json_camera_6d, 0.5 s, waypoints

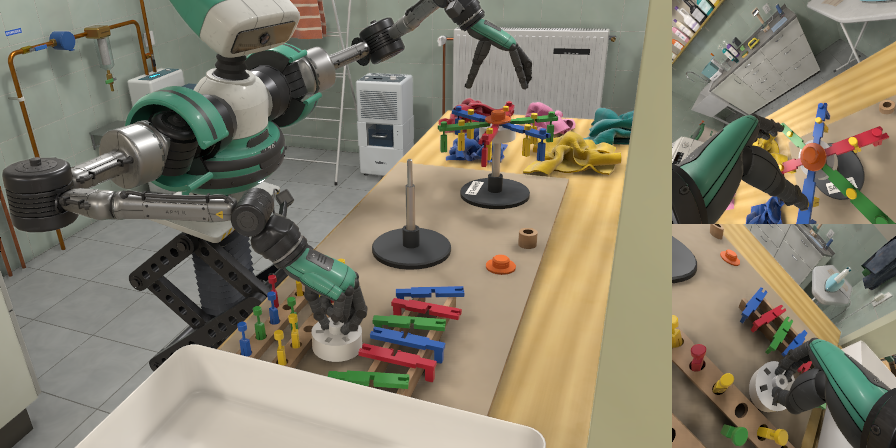R 1 151 1004, 7 89 45, 98 2 -18, 16, tips 15 30 124, 24 61 126, 6 61 125, -10 40 58, -21 40 53. L 348 -305 1412, 6 90 44, -97 -5 25, 96, tips 15 12 123, 21 -106 124, 4 -106 125, -13 -107 122, -28 -104 102. Base. Camera 640, -7 -89 -44
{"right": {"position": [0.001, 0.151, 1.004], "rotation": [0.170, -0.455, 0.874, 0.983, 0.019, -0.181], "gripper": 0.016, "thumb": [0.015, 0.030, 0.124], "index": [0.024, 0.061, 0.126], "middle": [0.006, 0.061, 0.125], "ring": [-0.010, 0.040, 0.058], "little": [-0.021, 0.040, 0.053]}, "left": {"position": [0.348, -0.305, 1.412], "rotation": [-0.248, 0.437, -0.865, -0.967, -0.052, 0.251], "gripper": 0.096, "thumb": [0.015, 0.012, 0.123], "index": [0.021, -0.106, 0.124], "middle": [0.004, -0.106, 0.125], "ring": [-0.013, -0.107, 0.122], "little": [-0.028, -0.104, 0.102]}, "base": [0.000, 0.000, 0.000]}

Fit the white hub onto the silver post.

{"right": {"position": [0.017, 0.068, 1.016], "rotation": [0.170, -0.454, 0.874, 0.983, 0.019, -0.181], "gripper": 0.001, "thumb": [0.016, 0.040, 0.121], "index": [0.023, 0.056, 0.124], "middle": [0.006, 0.055, 0.123], "ring": [-0.010, 0.041, 0.057], "little": [-0.022, 0.042, 0.051]}, "left": {"position": [0.348, -0.305, 1.412], "rotation": [-0.248, 0.437, -0.865, -0.967, -0.052, 0.251], "gripper": 0.096, "thumb": [0.015, 0.012, 0.123], "index": [0.021, -0.106, 0.124], "middle": [0.004, -0.106, 0.125], "ring": [-0.013, -0.107, 0.122], "little": [-0.028, -0.104, 0.102]}, "base": [0.000, 0.000, 0.000]}
